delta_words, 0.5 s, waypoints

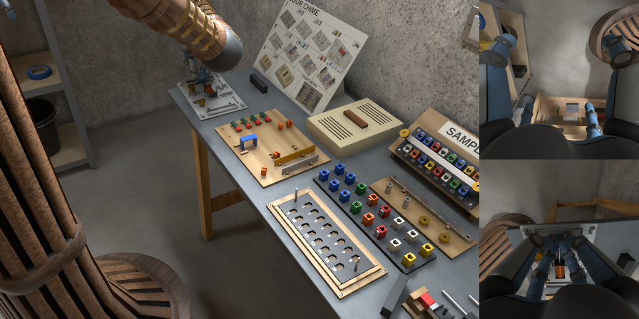R -144 753 1315, -1 100 3, 93 2 -36, 0, tips 0 -10 180, 9 -1 181, 0 10 181, -12 0 181. L -839 512 1306, 0 100 0, 98 0 -21, 195, tips 0 110 179, 110 0 179, 0 -110 179, -110 0 179. Base. Camera 788, 0 66 75, 100 0 0

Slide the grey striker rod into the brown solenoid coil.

R right 16 down 2 near 36 tipaway 0 close 1t500511494i482501490m500483490r517500490 L up 1 near 1 tipaway 0 B500500500
